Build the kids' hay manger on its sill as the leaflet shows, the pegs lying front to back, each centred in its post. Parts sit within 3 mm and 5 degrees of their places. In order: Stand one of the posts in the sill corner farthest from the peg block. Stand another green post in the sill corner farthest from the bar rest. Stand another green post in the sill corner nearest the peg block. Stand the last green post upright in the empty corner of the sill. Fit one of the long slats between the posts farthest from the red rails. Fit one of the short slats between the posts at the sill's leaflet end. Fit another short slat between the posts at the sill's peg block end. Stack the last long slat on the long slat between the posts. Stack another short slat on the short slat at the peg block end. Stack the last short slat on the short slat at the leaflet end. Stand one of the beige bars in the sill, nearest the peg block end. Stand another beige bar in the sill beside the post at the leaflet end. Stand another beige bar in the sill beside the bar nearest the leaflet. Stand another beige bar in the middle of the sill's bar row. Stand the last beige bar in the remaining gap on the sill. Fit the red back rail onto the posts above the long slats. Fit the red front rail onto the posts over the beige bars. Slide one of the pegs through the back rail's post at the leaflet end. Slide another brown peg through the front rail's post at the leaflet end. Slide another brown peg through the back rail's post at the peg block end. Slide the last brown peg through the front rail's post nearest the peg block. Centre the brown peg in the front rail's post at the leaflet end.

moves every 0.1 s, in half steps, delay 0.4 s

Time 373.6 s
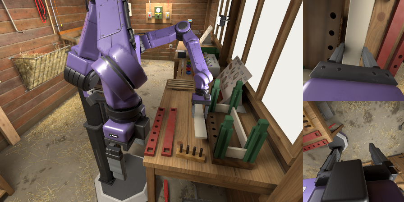C532 R488580316500600500467500406094e468491390 L565633427500596472402505518055e545532510

L538362462477506423500e427400484
L547378468480504419500e443428484
L561398475481502417500
L574412480483500416500
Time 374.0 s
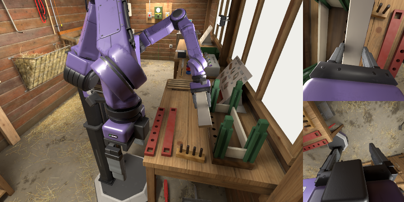C532 R487580316500600500467500406094e468491390 L565609419525589462407533518055e537515510

L589430485483498416500
L605446486484496415500
L621466488485494417500
L636484491487492421500
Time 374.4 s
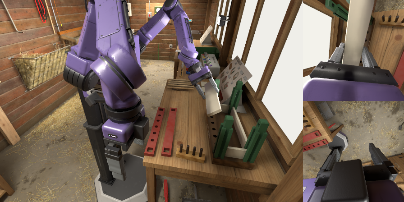C532 R487580316500600500467500406094e468491390 L571592415553571454426565515055e530506508

L636500492490492432500
L628514494493492444500
L610520497493492459500
L587522499494494472500
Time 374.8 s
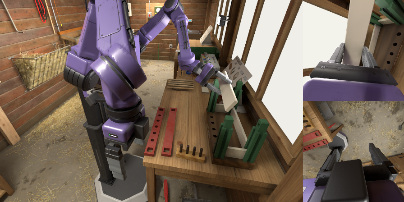C532 R487580316500600500467500406094e468491390 L589583412581534451465594507055e533510500

L557516501496496482500
hold
hold
L505502502
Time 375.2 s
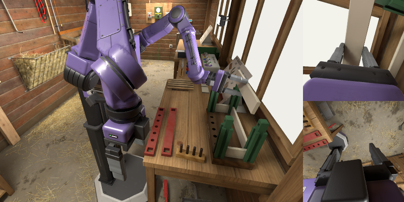C532 R488580316500600500467500406094e468491390 L608584411588507454493600502055e539521491

hold
hold
L501500502498498501500
L501504502
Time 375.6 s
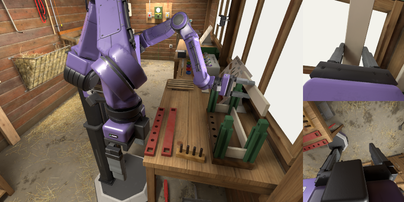C532 R488580316500600500467500406094e468491390 L613586411589501455499600501055e540525489

L501512502
L500522500
L500532500
L500542500
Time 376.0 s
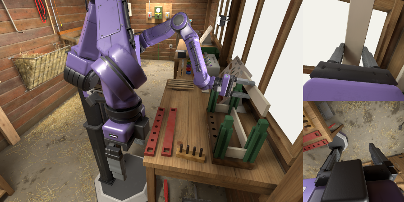C532 R488580316500600500467500406094e468491390 L614586411589501455499600501055e540525489

L500548500
L500550500
L498546501
L498540501
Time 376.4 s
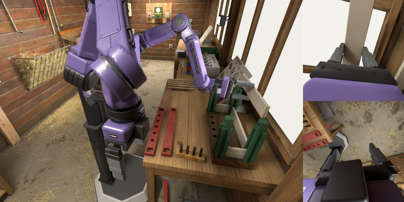C532 R487580316500600500467500406094e468491390 L614590411590501456499600500055e541528488

L498534501
L500532500
L500536500
L500542500
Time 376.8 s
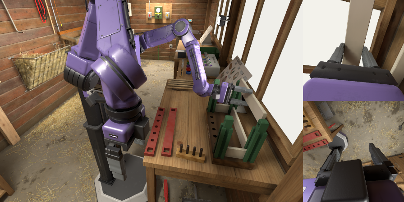C532 R488580316500600500467500406094e468491390 L614597411590501455498600500055e542532486

L498554501
L498564501
L498572501
L498576501
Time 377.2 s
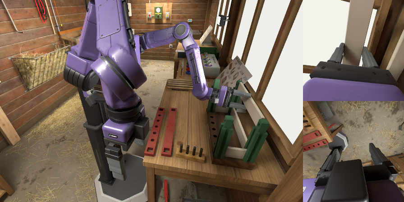C532 R487580316500600500467500406094e468491390 L614602411590501455499600500055e543536484

L500576500
L500574500
L500558500
L498538501
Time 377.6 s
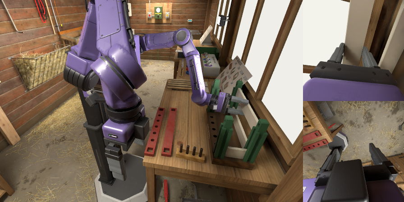C532 R487580316500600500467500406094e468491390 L614613411590501455499600500055e544545481

hold
hold
hold
hold
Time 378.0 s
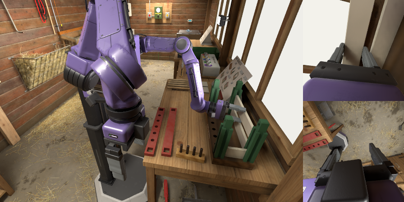C532 R488580316500600500467500406094e468491390 L614622411590501455499600500055e544552479

L500500500499500498510
L500502500499500498506
hold
L500502500501500497500
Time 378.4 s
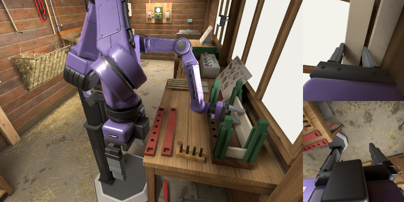C532 R487580316500600500467500406094e468491390 L614624411590501455499600500055e544554479

hold
L498502501
L493502503499500498500
L486500508
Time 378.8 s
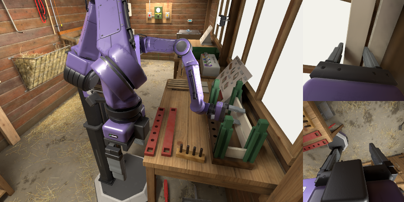C532 R488580316500600500467500406094e468491390 L614624411590501455499600500061e544554478

L477500512
L468496516
L450480526
L432464534501498502500
